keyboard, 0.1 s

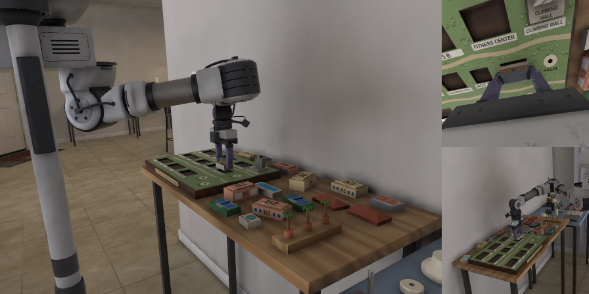R -2 299 1104, 0 100 0, 51 0 -86, 57. Base. Camera 1178, -1 21 98, 100 5 0

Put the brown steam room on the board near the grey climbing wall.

> f1 x9
